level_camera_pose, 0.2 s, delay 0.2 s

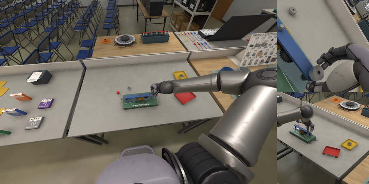R 110 546 376, 0 100 -1, -27 1 96, 35, tips 13 15 104, 20 63 105, 6 62 105, -8 34 55. Base. Head -8 55. Camera 1450, 0 82 57, 100 0 0
R528637344500600499473501596035t500500500i500500500m500500500r500500500 B500500500 E500500

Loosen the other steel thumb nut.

R528636344500600500568500573035 E500499
